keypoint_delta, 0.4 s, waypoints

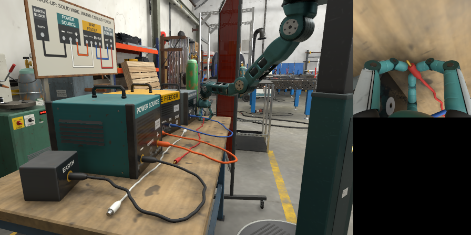R 173 346 1456, 0 100 0, 29 0 -96, 21, tips 0 -19 137, 16 9 136, -16 9 136. Base. Camera 344, 0 22 98, 100 1 0

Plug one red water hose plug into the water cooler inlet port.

R501503499505501483494500518t500507495i489494492m510494492
